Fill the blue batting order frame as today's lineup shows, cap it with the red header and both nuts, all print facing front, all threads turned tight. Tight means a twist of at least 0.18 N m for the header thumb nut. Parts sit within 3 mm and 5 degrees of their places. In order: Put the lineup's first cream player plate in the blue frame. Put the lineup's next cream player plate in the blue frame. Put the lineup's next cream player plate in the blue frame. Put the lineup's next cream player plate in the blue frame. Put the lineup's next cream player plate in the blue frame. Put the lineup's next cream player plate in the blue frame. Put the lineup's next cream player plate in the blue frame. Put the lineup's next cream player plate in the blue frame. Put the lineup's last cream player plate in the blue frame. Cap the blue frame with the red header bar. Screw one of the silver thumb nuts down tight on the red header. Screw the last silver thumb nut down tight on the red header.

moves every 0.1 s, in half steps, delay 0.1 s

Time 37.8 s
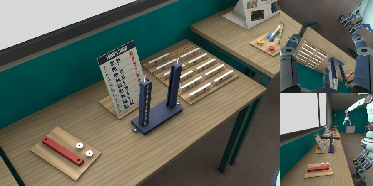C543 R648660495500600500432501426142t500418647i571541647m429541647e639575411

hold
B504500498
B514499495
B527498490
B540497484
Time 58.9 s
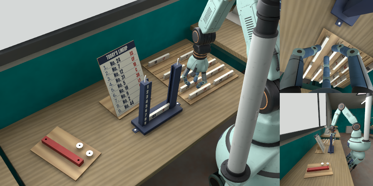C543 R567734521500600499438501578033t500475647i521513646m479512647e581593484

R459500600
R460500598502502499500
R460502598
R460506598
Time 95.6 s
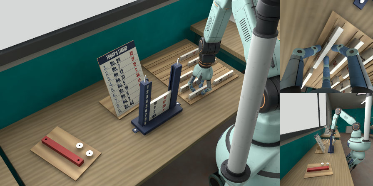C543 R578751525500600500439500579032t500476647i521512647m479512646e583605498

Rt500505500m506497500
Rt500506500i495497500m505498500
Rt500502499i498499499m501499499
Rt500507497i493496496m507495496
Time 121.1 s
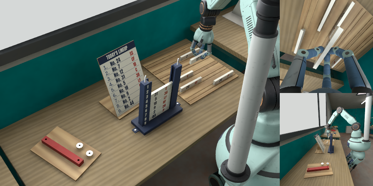C543 R578722557500600501438499579008t500484646i509506644m493506644e590601497

R437436430
R440438431498498501500
R439438429
R437436428
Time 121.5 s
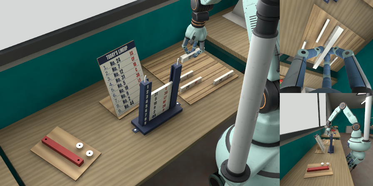C543 R564709541500600501438499578008t500484646i509506644m493506644e586589481

R437436430
R440436431498498499500
R440438431
R439440429
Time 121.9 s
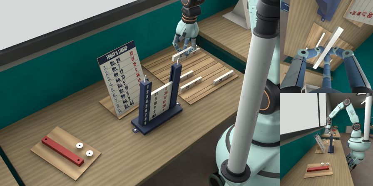C543 R551695526501600501437500578008t500484646i509506644m493506644e586581466

R438440424t500517492i500490498m499489498
R440444423
R441450419498498501500
R442458416
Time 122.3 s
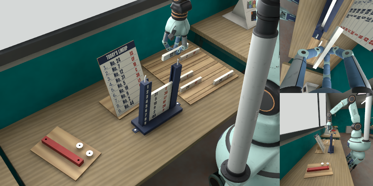C543 R538682509501600501437500578009t500484647i509506644m492506644e589577454

R448472417
R454490421
R464514437
R476534459
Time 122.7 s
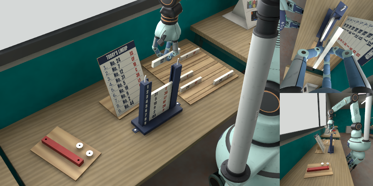C543 R527678491501600501436500577009t500484647i509506644m492506644e591575448

R486542479
R494534493
R499520498
hold
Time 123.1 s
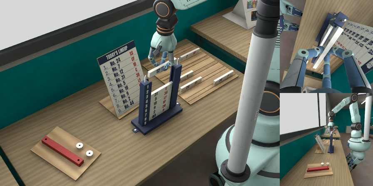C543 R525685487501600500436500577009t500484647i509506644m492506644e588576449

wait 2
Rt500516492i501491498m499490498
hold
R500500500
hold
R500502500
R500510500
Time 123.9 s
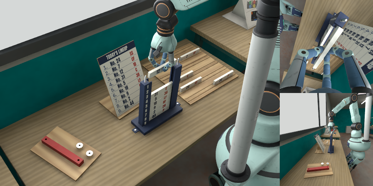C543 R525686487500600500436500577009t500484647i509506644m492506644e588576449

R499522498
R499530498
R500538500
R500556500
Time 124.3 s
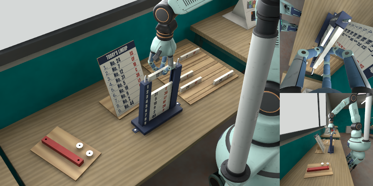C543 R525691487500600500436500577009t500484647i509506644m492506645e586577450

R500572500
R500572500
R499556498m501490496
R499538498
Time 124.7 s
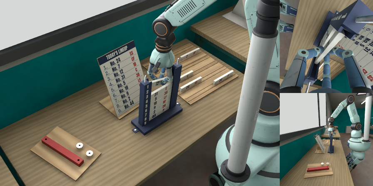C543 R525705487500600499436501577009t500484647i509506644m491506645e578580455

R501528498t500512494i501494499m501493498
R499524498502500499500t500504499i500498500m500497501
Rt500498500i501500500m498500501
R500512500t500496500i503501500m496501501
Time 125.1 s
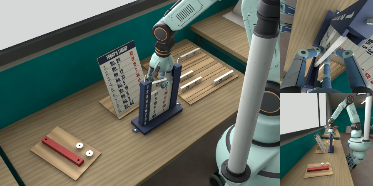C543 R525708487500600500436500577009t500483647i508507644m492507644e576581457

Rt500495500i505502501m494502501
Rt500492500i510505502m487505502
Rt500495500i509504502m488505501
Ri508503502m492503501
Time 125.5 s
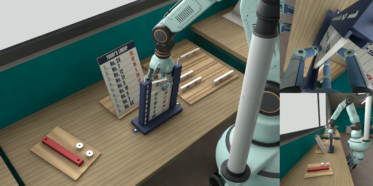C543 R525709487500600500436500577024t500477647i515510645m484510646e575582457

hold
hold
hold
hold
R500498500497500503500
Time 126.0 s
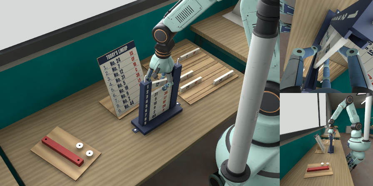C543 R525709487500600500436500577032t500475646i520512646m479512646e575582457

R500494500494500508500
R500490500489500513500
R500486500486500516500
R500486500484500519500
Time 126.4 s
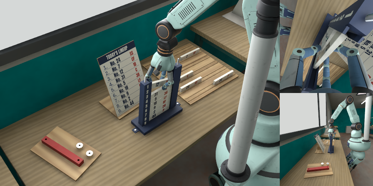C543 R525708486493600494436500577032t500475646i520512646m479512646e577581457

R500486500484500519500
R498488501488500516500
R498492501492500510500
hold
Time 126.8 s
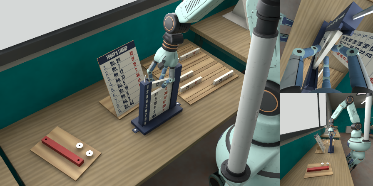C543 R524705486481597484436500577032t500475646i520512646m479512646e581580458

hold
hold
Rt500511500i492495500m509495500
Rt500503499i497498499m504498499
Rt500503500i497498500m503498500
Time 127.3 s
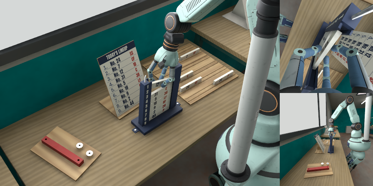C543 R524705486480597484436500577025t500480647i518510646m482510647e581580458

Ri496498500m504498500
Rt500499501i497499501m503498501
Ri496498500
Rt500503499i497498498m503498498
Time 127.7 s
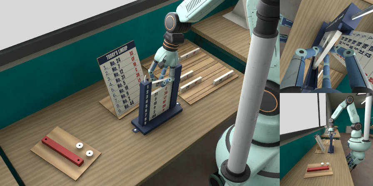C543 R524705486480597484436500577019t500479647i514508647m486508647e581580458

Rt500510497i491495495m509495495
Rt500505500i499499500m501499500
Rt500501499m501499500
Rt500506497i496496498m505496498
Rt500511494i489492493m512492493
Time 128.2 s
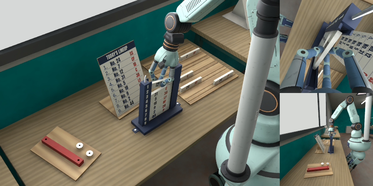C543 R524704486480597484436500577013t500482647i511507646m489507646e581580458

Rt500512494i487491491m512491492
Rt500513494i489492493
Rt500513494i492492494m508492494
Ri492492495m507492495
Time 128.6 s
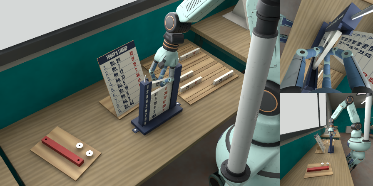C543 R524705486480597484436500577007t500483646i507506644m493506644e581580458

Rm507491495
R500498500
R501496502497500503500i493491495
R502492501495500505500
R502490501494500508500m506490494
R502488501494500508500
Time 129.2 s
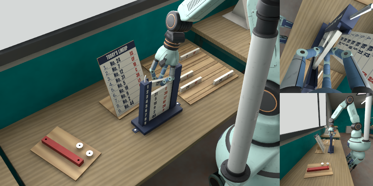C543 R524703486478596482436500577007t500483646i507505644m493505644e582580458

R502482499495500505500i494490495
R500478500
R500476500
R500474500
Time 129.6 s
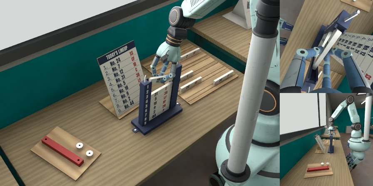C543 R524699486474594479436500577007t500482646i507505644m493505644e584579457

R500472500m505490495
R500476500
R499478498504500493500
R497480497511500487500
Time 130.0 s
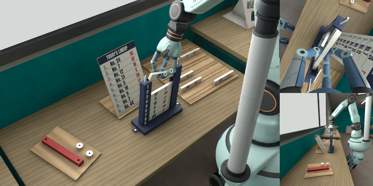C543 R525694486475595479436500577007t500482646i507505644m493505644e587577454

R495478497514498482500i495490495m504490495
R497476497517498479500
R497476497518500476500
R495476497519502478500
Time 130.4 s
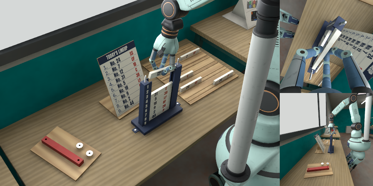C543 R524689486489599490435500576007t500482646i507505644m493505644e588576451

R498482499514500484500t500514493i496490495m503490496
R498488499508500490500
R500494500505500495500
R500498500501500498500t500513494i490494493m511494493
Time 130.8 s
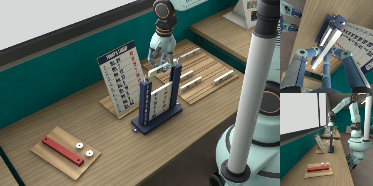C543 R524685486500600499436500577007t500482646i507504644m493504644e587576449

hold
hold
hold
R501510502
